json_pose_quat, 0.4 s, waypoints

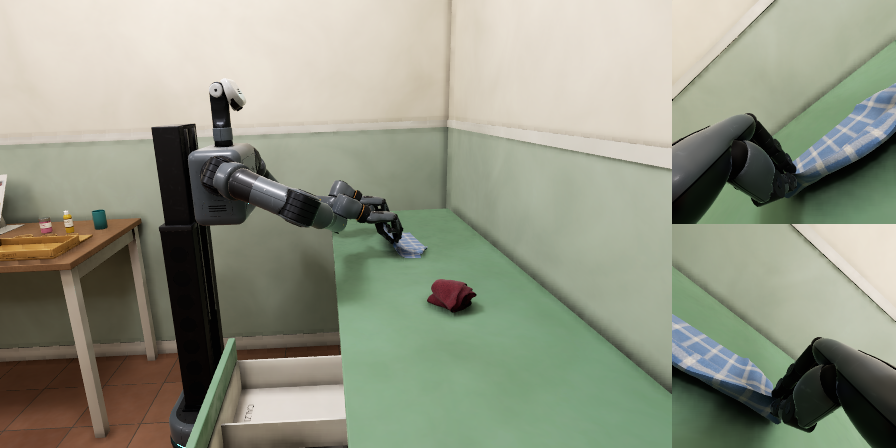R 630 -21 868, 43 2 -90, 90 3 43, 0, tips 17 31 123, 23 46 123, 6 46 124, -14 42 57. L 615 213 868, 42 3 -91, -90 -4 -42, 0, tips 16 -33 123, 23 -47 124, 6 -44 123, -14 -43 56. Base. Camera 438 -1534 1338, -1 97 -26, 100 0 -4
{"right": {"position": [0.630, -0.021, 0.868], "rotation": [0.151, 0.679, 0.700, 0.160], "gripper": 0.000, "thumb": [0.017, 0.031, 0.123], "index": [0.023, 0.046, 0.123], "middle": [0.006, 0.046, 0.124], "ring": [-0.014, 0.042, 0.057]}, "left": {"position": [0.615, 0.213, 0.868], "rotation": [0.159, -0.706, 0.674, -0.148], "gripper": 0.000, "thumb": [0.016, -0.033, 0.123], "index": [0.023, -0.047, 0.124], "middle": [0.006, -0.044, 0.123], "ring": [-0.014, -0.043, 0.056]}, "base": [0.000, 0.000, 0.000]}

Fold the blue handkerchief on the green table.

{"right": {"position": [0.574, -0.024, 0.838], "rotation": [0.150, 0.679, 0.701, 0.159], "thumb": [0.019, 0.052, 0.116], "index": [0.022, 0.037, 0.120], "middle": [0.006, 0.038, 0.119], "ring": [-0.013, 0.042, 0.057]}, "left": {"position": [0.558, 0.211, 0.838], "thumb": [0.019, -0.053, 0.116], "index": [0.022, -0.037, 0.120], "middle": [0.006, -0.038, 0.119], "ring": [-0.013, -0.042, 0.057]}}
